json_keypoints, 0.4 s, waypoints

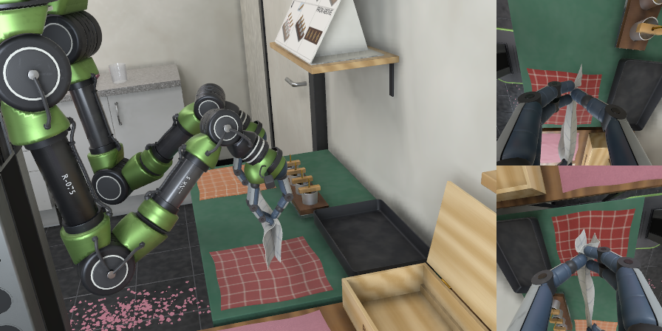R 482 -100 178, 11 0 -99, -99 1 -11, 0, tips 0 2 142, 12 15 146, -12 17 145. L 481 108 177, 11 0 -99, 99 2 11, 0, tips 0 -3 142, 12 -15 145, -12 -17 145. Base. Camera 308 -1084 695, 12 92 -37, 98 -17 -10
{"right": {"points": [469.3, -100.9, 297.6, 492.0, -100.4, 179.3, 472.1, -100.3, 177.2], "thumb": [0.0, 2.2, 142.3], "index": [11.5, 15.0, 145.7], "middle": [-11.5, 16.8, 145.0]}, "left": {"points": [467.7, 109.0, 296.6, 490.6, 108.6, 178.3, 470.7, 108.2, 176.2], "thumb": [0.0, -2.9, 142.1], "index": [11.5, -15.0, 145.4], "middle": [-11.5, -17.1, 144.8]}, "base": [0.0, 0.0, 0.000]}

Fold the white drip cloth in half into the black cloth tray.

{"right": {"points": [469.2, -104.7, 297.1, 491.9, -104.0, 178.9, 472.0, -103.8, 176.8], "thumb": [0.0, 11.0, 137.4], "index": [11.5, 5.9, 142.2], "middle": [-11.5, 10.9, 143.0]}, "left": {"points": [467.8, 105.1, 297.0, 490.6, 105.1, 178.8, 470.7, 104.8, 176.6], "thumb": [0.0, -10.6, 137.5], "index": [11.5, -5.5, 142.1], "middle": [-11.5, -12.2, 143.3]}, "base": [-0.1, -0.3, 0.000]}
